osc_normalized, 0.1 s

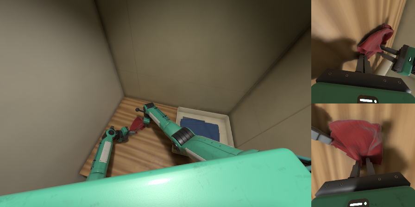R 611 -2 18, -7 19 -98, 95 -28 -12, 19. L 547 107 19, 30 -69 -65, 34 -56 75, 2. Base. Head -9 52. Camera 131 -10 905, 61 -9 -79, -15 -99 0

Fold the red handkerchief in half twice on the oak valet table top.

[0.000, 0.000, 0.000, 0.000, 0.000, 0.000, 0.66, -0.010, 0.016, 0.001, 0.000, 0.000, 0.000, 1.00, 0.000, 0.000, 0.000, 0.000, 0.000]
